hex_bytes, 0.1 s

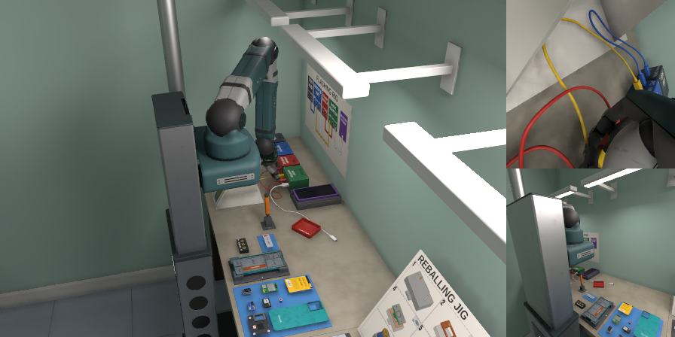R 71 1070 1666, 44 90 -7, -24 19 95, 0, tips 17 40 104, 20 51 104, 7 44 67. Base. Camera 1095, -1 52 85, 100 3 0

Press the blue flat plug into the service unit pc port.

8248017EE7F77FE7F4FFF7FA7948277F488182880A7FA8308048007FC
